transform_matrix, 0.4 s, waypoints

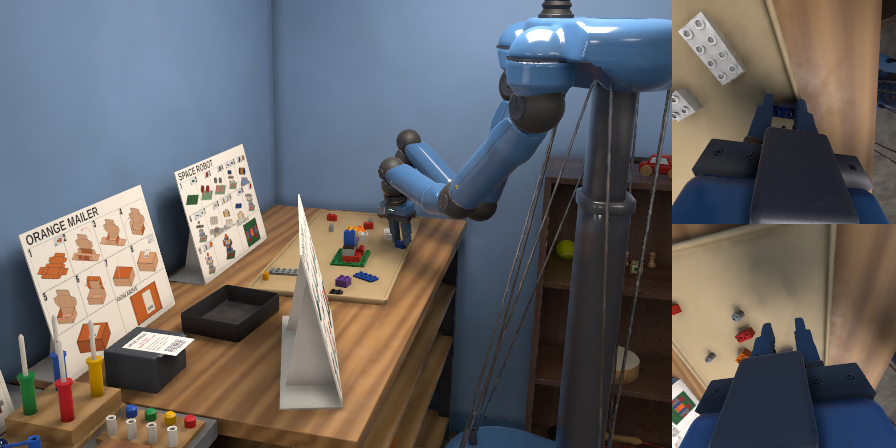R 413 -491 76, 13 -10 -99, -99 3 -13, 30. L 386 -294 34, -14 -20 -97, -84 55 0, 30. Base. Camera 251 1839 706, 15 -95 -28, -99 -15 0
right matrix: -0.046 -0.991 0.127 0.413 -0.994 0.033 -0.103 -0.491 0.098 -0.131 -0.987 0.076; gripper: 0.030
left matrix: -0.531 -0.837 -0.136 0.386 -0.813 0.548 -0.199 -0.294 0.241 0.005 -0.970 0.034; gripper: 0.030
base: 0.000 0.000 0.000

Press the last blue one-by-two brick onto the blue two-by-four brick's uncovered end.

right matrix: -0.046 -0.991 0.127 0.413 -0.994 0.033 -0.103 -0.490 0.098 -0.131 -0.987 0.076
left matrix: -0.536 -0.833 -0.136 0.397 -0.809 0.553 -0.201 -0.286 0.242 0.002 -0.970 0.057; gripper: 0.001
